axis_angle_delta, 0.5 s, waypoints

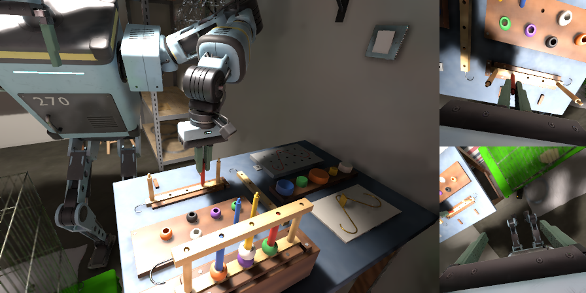R 362 47 1080, 0 0 -100, 0 -100 0, 110. L 412 399 839, 0 0 -100, 27 -96 0, 10. Base. Camera 867 341 1153, -85 19 -48, 18 98 5

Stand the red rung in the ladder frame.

left position: 0.0 0.0 -0.9; rotation: -0.59 -0.50 0.64 0.1; gripper: 0.8
base: 0.0 0.0 0.0
